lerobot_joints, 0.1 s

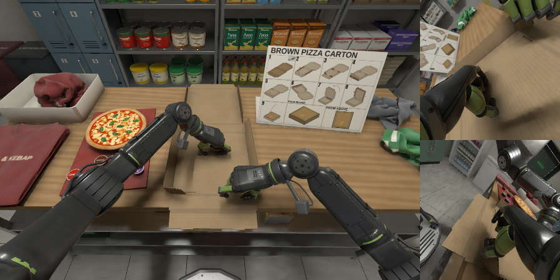R joints 17 35 -30 114 80 -73 -50, 348 -73 32, -1 26 -97, 1 97 26, 26, tips 17 18 106, 16 75 107, 6 43 74, -10 40 66, -22 39 59. L joints 52 8 -48 60 72 -73 -59, 531 -14 -2, 0 -2 -100, 0 100 -2, 25, tips 16 -19 106, 16 -75 107, 6 -43 74, -10 -40 66, -21 -39 60. Torso joints 432. Base. Head 0 49. Camera 99 -1 578, 66 0 -75, 0 -100 0
{"right_j1.pos": 17.1, "right_j2.pos": 35.2, "right_j3.pos": -29.9, "right_j4.pos": 113.7, "right_j5.pos": 80.3, "right_j6.pos": -72.8, "right_j7.pos": -50.0, "right_grip.pos": 27, "right_thumb_x.pos": 16.9, "right_thumb_y.pos": 17.9, "right_thumb_z.pos": 106.2, "right_index_x.pos": 16.5, "right_index_y.pos": 75.1, "right_index_z.pos": 107.3, "right_middle_x.pos": 6.2, "right_middle_y.pos": 43.4, "right_middle_z.pos": 74.2, "right_ring_x.pos": -9.7, "right_ring_y.pos": 39.9, "right_ring_z.pos": 66.3, "right_little_x.pos": -21.6, "right_little_y.pos": 39.0, "right_little_z.pos": 59.3, "left_j1.pos": 51.6, "left_j2.pos": 8.2, "left_j3.pos": -48.3, "left_j4.pos": 59.5, "left_j5.pos": 72.3, "left_j6.pos": -73.3, "left_j7.pos": -59.3, "left_grip.pos": 26, "left_thumb_x.pos": 16.3, "left_thumb_y.pos": -19.1, "left_thumb_z.pos": 106.1, "left_index_x.pos": 16.4, "left_index_y.pos": -75.3, "left_index_z.pos": 107.2, "left_middle_x.pos": 6.4, "left_middle_y.pos": -43.1, "left_middle_z.pos": 74.0, "left_ring_x.pos": -9.7, "left_ring_y.pos": -39.9, "left_ring_z.pos": 65.7, "left_little_x.pos": -21.3, "left_little_y.pos": -39.1, "left_little_z.pos": 59.6, "t1.pos": 431.5, "forward.pos": 0.0, "left.pos": 0.0, "turn_left.pos": 0.0, "pan.pos": -0.1, "tilt.pos": 48.7}

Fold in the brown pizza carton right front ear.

{"right_j1.pos": 21.5, "right_j2.pos": 32.4, "right_j3.pos": -31.1, "right_j4.pos": 108.9, "right_j5.pos": 80.4, "right_j6.pos": -74.1, "right_j7.pos": -50.5, "right_grip.pos": 27, "right_thumb_x.pos": 16.5, "right_thumb_y.pos": 18.2, "right_thumb_z.pos": 106.0, "right_index_x.pos": 16.5, "right_index_y.pos": 75.1, "right_index_z.pos": 107.2, "right_middle_x.pos": 6.1, "right_middle_y.pos": 43.4, "right_middle_z.pos": 74.1, "right_ring_x.pos": -9.7, "right_ring_y.pos": 39.9, "right_ring_z.pos": 66.5, "right_little_x.pos": -21.2, "right_little_y.pos": 39.1, "right_little_z.pos": 59.1, "left_j1.pos": 51.1, "left_j2.pos": 8.1, "left_j3.pos": -48.2, "left_j4.pos": 58.7, "left_j5.pos": 72.6, "left_j6.pos": -72.9, "left_j7.pos": -60.1, "left_grip.pos": 27, "left_thumb_x.pos": 16.9, "left_thumb_y.pos": -18.7, "left_thumb_z.pos": 107.0, "left_index_x.pos": 16.3, "left_index_y.pos": -75.7, "left_index_z.pos": 107.4, "left_middle_x.pos": 6.3, "left_middle_y.pos": -43.9, "left_middle_z.pos": 74.5, "left_ring_x.pos": -9.8, "left_ring_y.pos": -40.0, "left_ring_z.pos": 65.4, "left_little_x.pos": -20.9, "left_little_y.pos": -39.2, "left_little_z.pos": 59.4, "t1.pos": 431.3, "forward.pos": 0.1, "left.pos": 0.0, "turn_left.pos": 0.0, "pan.pos": 0.0, "tilt.pos": 48.6}
